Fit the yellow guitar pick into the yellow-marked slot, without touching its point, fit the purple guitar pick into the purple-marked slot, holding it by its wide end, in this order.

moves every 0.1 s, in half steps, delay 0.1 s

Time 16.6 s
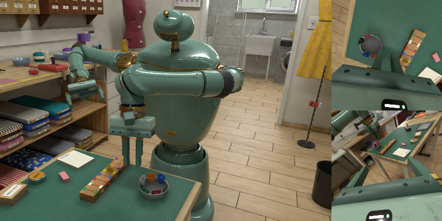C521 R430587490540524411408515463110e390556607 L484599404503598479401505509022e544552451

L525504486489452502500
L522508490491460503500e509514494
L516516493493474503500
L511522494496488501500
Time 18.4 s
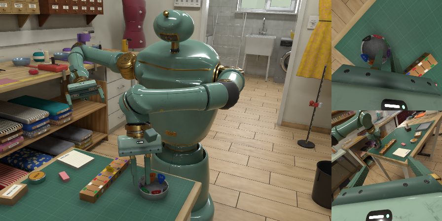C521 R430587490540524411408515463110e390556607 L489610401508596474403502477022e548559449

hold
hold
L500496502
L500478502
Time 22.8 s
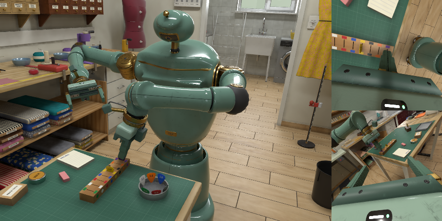C521 R430587490540524411408515463110e390556607 L471608432471595510533500594000e555563447

hold
hold
L500498502
L500494502
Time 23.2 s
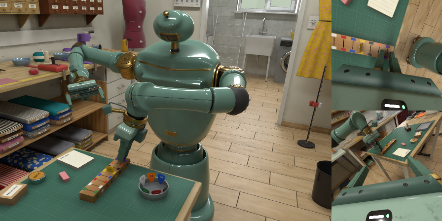C521 R430587490540524411408515463110e390556607 L471609432471595510533500594015e556563447

L500472502
L504446503500500500525
L512422510
L525412521
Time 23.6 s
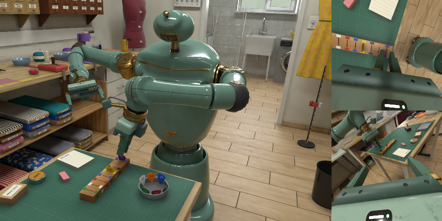C521 R430587490540524411408515463110e390556607 L471603432471595510533500594027e556559447

L538428535
L547450545
L545470543
L538482535500500498500
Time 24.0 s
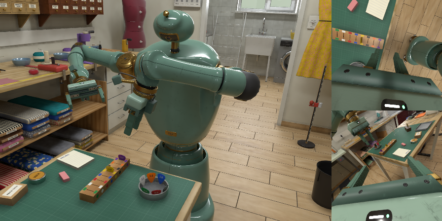C521 R430587490540524411408515463110e390556607 L478587439471595510533500594040e564551447

L522492522
hold
hold
hold
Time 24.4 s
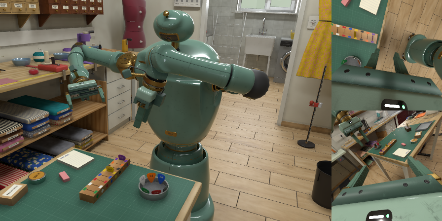C521 R430587490540524411408515463110e390556607 L483585444471595510533500594040e569550447

hold
hold
hold
hold
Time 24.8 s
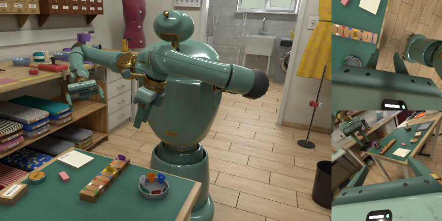C521 R430587490540524411408515463110e390556607 L483585444471595510533500594040e569550447

hold
hold
hold
hold
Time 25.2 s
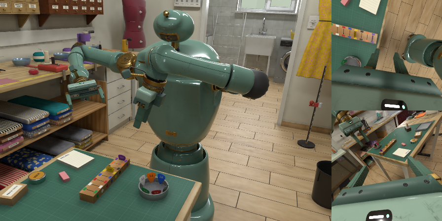C521 R430587490540524411408515463110e390556607 L483585444471595510533500594040e569550447

done
